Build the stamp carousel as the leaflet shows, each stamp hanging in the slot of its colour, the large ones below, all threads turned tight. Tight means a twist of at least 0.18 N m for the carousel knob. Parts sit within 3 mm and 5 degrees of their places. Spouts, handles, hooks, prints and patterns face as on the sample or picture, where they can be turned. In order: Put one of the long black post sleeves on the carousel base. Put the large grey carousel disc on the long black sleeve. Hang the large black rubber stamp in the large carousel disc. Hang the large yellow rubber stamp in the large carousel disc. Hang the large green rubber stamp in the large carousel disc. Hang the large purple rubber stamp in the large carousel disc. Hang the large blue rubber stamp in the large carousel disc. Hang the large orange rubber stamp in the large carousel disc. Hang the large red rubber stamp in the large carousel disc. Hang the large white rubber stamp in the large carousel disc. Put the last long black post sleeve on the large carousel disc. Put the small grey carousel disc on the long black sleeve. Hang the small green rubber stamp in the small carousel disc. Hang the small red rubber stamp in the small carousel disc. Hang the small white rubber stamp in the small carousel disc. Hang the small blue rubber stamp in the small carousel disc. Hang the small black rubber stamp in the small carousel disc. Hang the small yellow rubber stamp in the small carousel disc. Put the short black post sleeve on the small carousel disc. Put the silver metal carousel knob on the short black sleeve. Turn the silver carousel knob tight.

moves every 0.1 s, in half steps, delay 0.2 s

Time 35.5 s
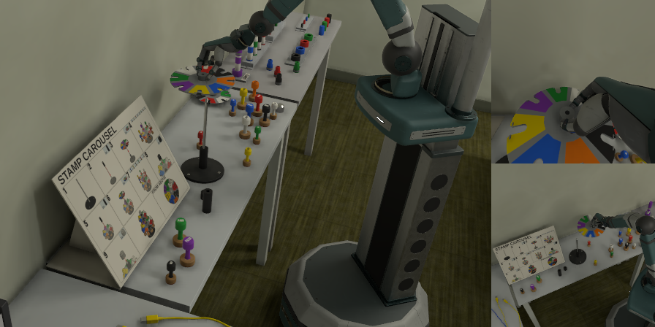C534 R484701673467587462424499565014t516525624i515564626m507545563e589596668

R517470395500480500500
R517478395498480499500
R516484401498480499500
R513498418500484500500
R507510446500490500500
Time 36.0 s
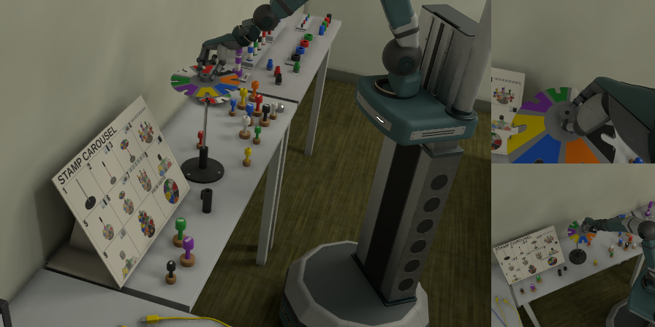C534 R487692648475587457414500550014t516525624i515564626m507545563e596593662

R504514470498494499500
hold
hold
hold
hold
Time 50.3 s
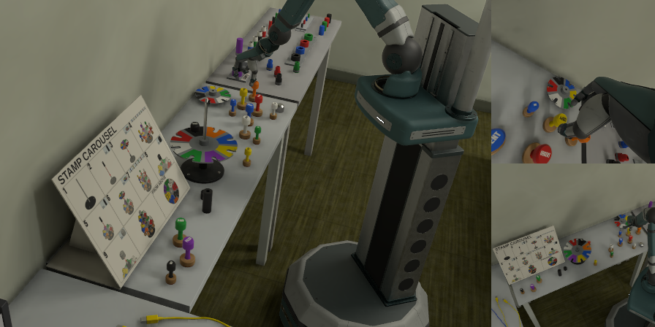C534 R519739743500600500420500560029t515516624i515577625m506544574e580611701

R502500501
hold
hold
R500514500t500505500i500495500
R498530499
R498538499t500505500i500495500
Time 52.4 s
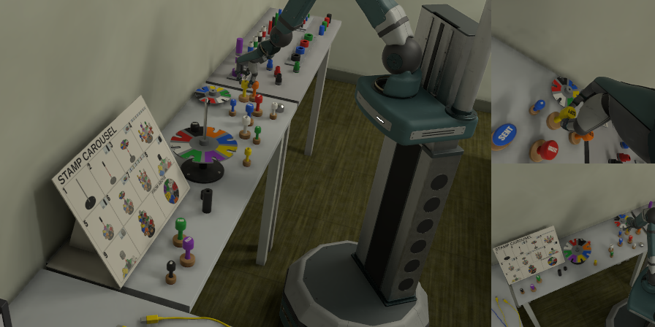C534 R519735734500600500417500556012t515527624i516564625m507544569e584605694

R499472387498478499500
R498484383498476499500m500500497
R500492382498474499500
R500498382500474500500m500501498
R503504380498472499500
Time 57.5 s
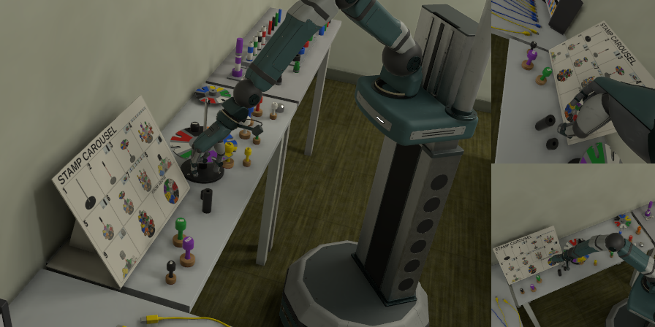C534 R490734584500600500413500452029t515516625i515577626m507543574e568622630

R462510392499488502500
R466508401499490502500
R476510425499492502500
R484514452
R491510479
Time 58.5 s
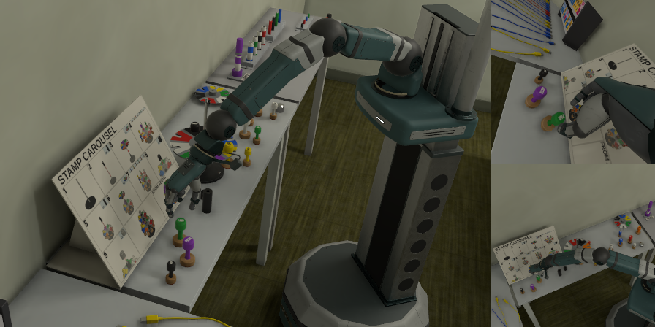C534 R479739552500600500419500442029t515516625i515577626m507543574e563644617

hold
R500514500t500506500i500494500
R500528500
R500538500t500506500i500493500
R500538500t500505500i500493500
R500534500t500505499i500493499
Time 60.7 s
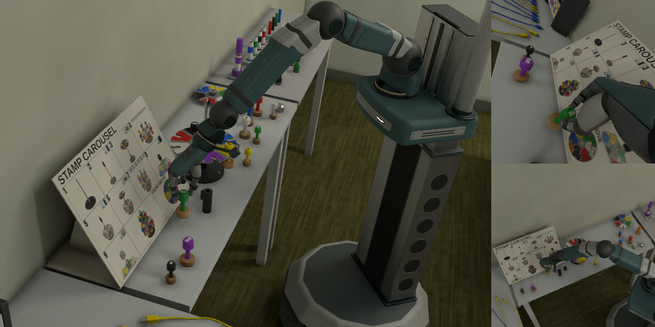C534 R478741578500600500412499452012t515527624i515564625m507544565e562631629

R495478600501516498500
R494480594501514498500
R495484576502512501500
R497488553500508500500
R498494529
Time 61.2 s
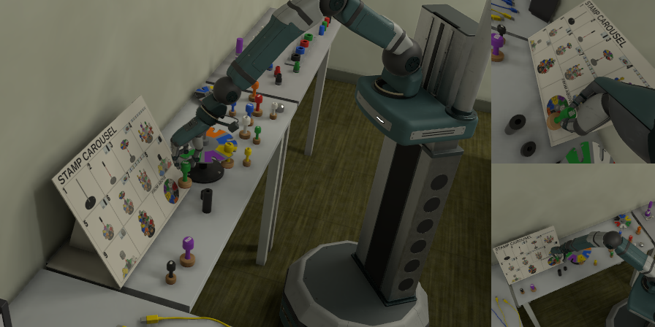C534 R477735603500600500406500465013t515527624i515564625m507545563e563622640

R499498512
hold
hold
R500500500500500500500
hold
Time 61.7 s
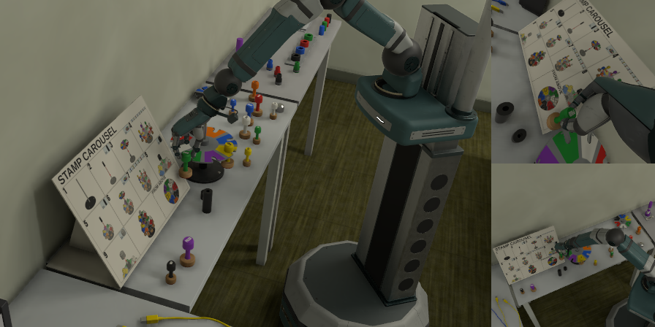C534 R477734608500600500405500467013t515527624i515564625m507545563e564621642

R502498507
R507496521500502500500
R512496532500504500500
R515500535500504500500
R514506533500504500500
R511512528500504500500
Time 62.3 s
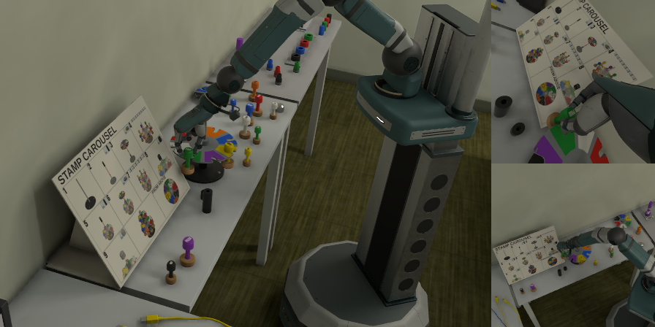C534 R479733613499600500405500470013t515527624i515564625m507545563e565618644

R507516521500504500500
R504518514
R502514507
hold
hold
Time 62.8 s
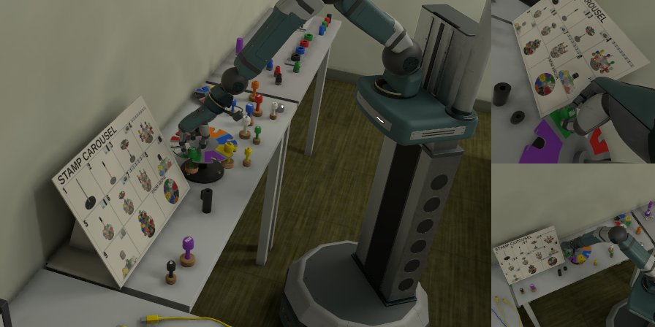C534 R481737618499600500404500472013t515527624i515564625m507545563e564619646

hold
Rt500505499i501494499
R500498500t500501500i500499500
Rt500498500i500502500
R500494500t500496500i500504500
R500482500t500490500i500512500m500500502
R501468496t500490500m500499506
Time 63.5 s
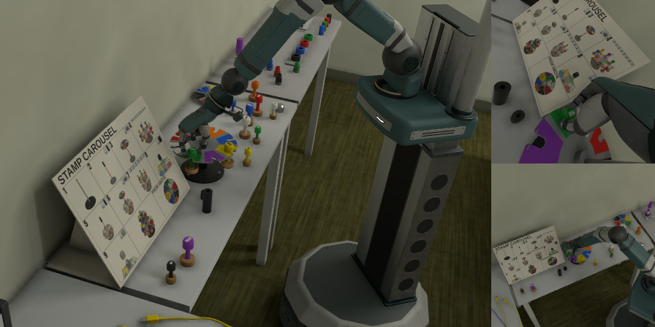C534 R481737618500600500404500472017t515524624i515567626m507545563e564618646

R501468482500496500500t500495500m500498507
R502478463500494500500m499499507
R502494434500488500500m499500505
R504508412500484500500
R506514398500482500500i500499500
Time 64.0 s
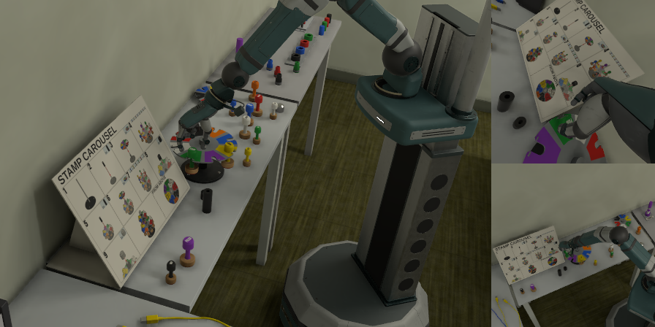C534 R481731611499600500405500468029t515516624i515578626m506543573e567616643

R508512392500484500500
R508508390498484499500m500500501
R508506390500484500500
R508506392500484500500
R506508391499484502500
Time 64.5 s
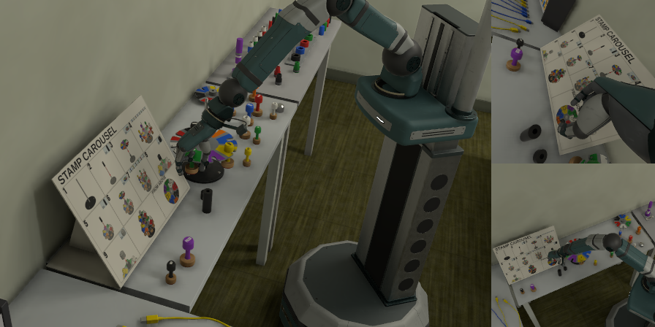C534 R483734584500600500412500453029t515516624i515577626m506543574e566624631

R508510392499484502500
R508510392500486500500
R508508392498486499500
R508508392498486499500
R508506396499486502500
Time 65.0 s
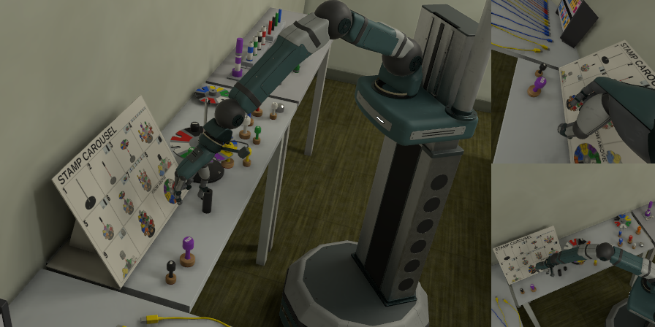C534 R484736556500600500419500441029t515516624i515577626m506543574e566636619

R506506404499488502500
R506510429498492501500
R504516457498496499500
R501510482
hold
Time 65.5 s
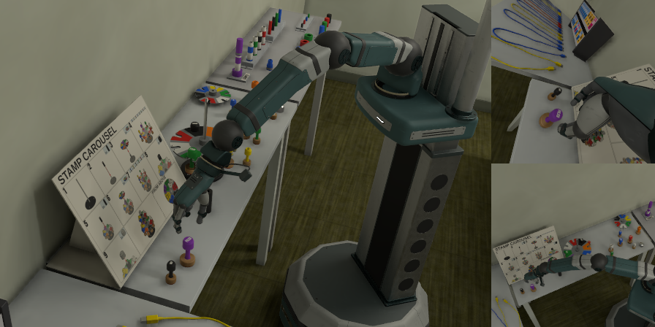C534 R485739535500600500424500434029t515516624i515577626m506543574e566651610

hold
R502500501
R500502500t500505500i500493500
R500514500
R500528500t500505500i500493499
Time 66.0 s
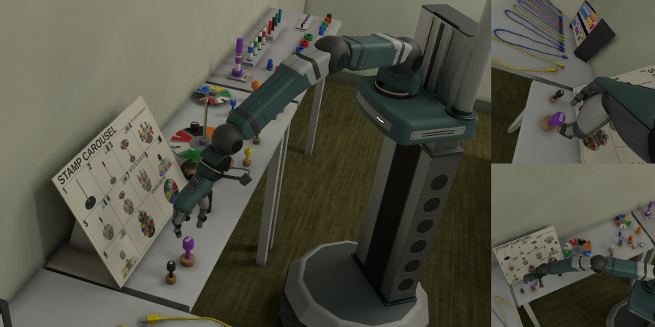C534 R485739534500600500425500434027t515517624i515576626m506543574e566652609

R499538502t500504500i500493499
R500538500t500504500i500494500
R500532500t500504500
R500526500t500504500i500495500
R499516502t500504500i501494500
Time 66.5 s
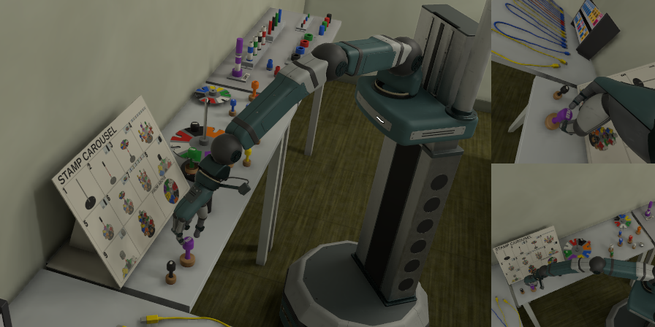C534 R485748534500600500425500434015t515524624i515566626m506543574e565658609

Rt500502499i500497499
Rt500506499i501494498m500500498
Rt500510498i501490497m500500497
R500498500t501511497m500500497
R501480504t501512497i501489497m500500497
R501458511m500500497
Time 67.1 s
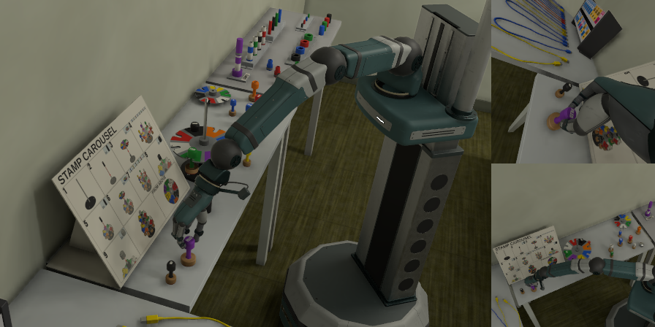C534 R485750534500600500424500434013t515526624i515563625m506543572e565659609

R506438529500502500500t501511498m500500497
R511430551500504500500m500500497
R514438575500508500500
R518452590500510500500m500500497
R520466597501510498500
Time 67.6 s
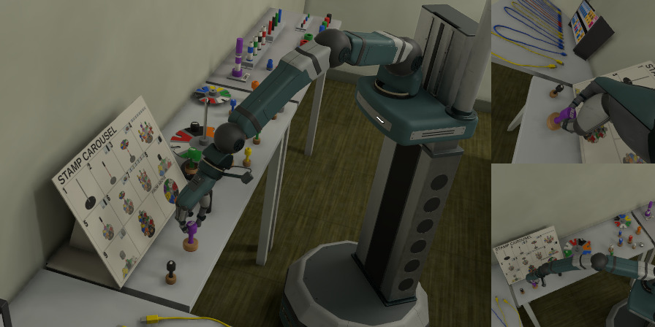C534 R487737542499600500423499436012t515526624i515564625m506544568e567639614

R521476602501510498500m500500497
R521484604501512498500
R520490605501512498500
R520492607502512499500i502489497m500501499
R520496607502514499500
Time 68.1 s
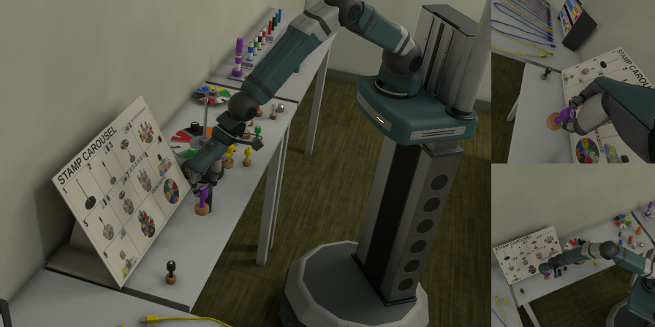C534 R493730568500600499417499444012t515526624i515564625m506544564e572620627

R520500605500514500500
R518504605500516500500
R517516602501516498500
R517528594501514498500
R512532574502510501500
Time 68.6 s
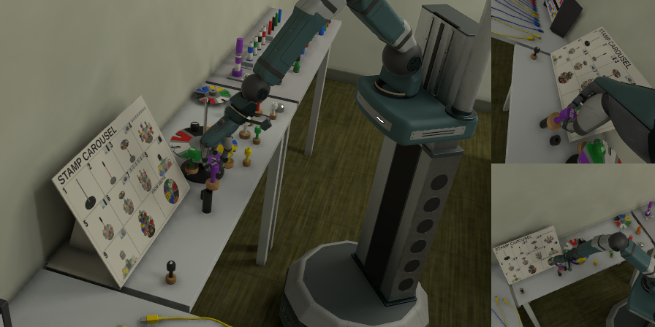C534 R498729594499600499410499456013t515526624i516564626m506545563e575611638

R507528550502508501500
R503516526
hold
R499500502
hold
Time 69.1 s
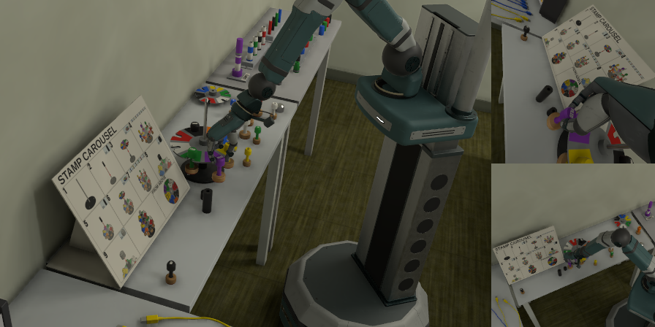C534 R501736608500600500407500462013t515526624i516564626m506545563e573611641

R498500501
R492498512500502500500
R487498523500504500500
R485500531500506500500
R484502533500508500500
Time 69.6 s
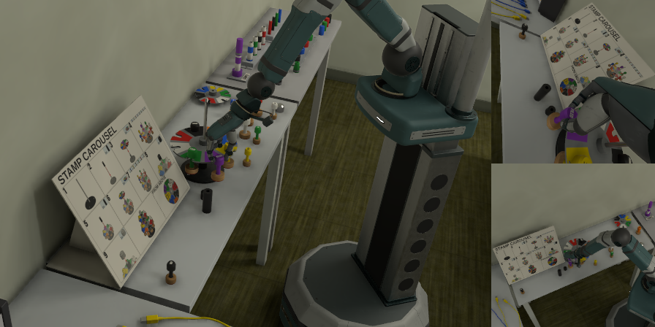C534 R500736611500600500407500464013t515526624i516564626m506545563e572611642

R485502531500508500500
R487502530500506500500
R492508521500504500500
R497512512
hold
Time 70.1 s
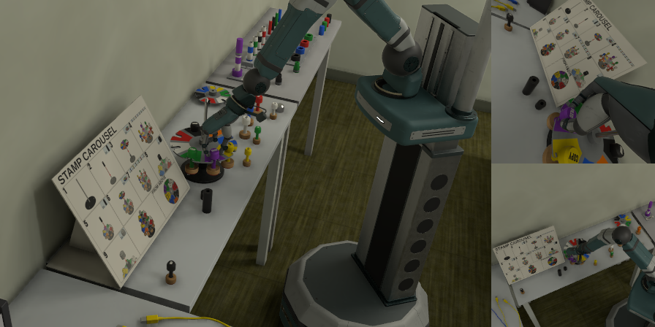C534 R496737618500600500405500469013t515526624i516564626m506545563e571612645

hold
R499500502500500500500
hold
hold
hold
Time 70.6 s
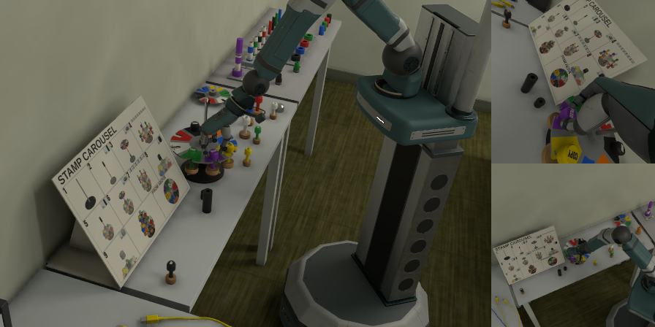C534 R496738618500600500405500469013t515526624i516564626m506545563e570612645

R500498500t501509498i501491498
Rt500503499i500497499
R500498500t500499500i500501500
R500494500t500497500i500503500
R502478501t500495500i500505500
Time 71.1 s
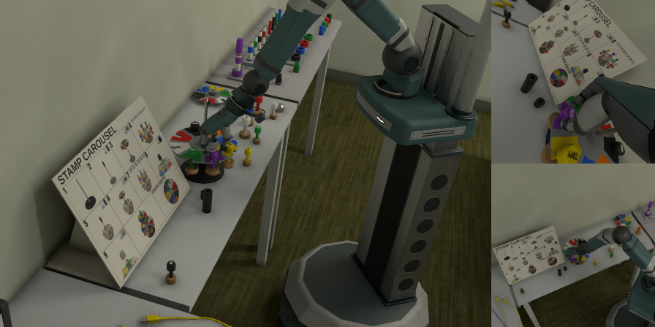C534 R496737618500600500405500469015t515525624i515565626m506545563e570612646

R505464504t500489500i500513500m500499504
R518462516500502500500t500493500i500510500m500499507
R533470532500506500500m500499507
R546484559500510500500m500500506
R554496582500514500500m500500504
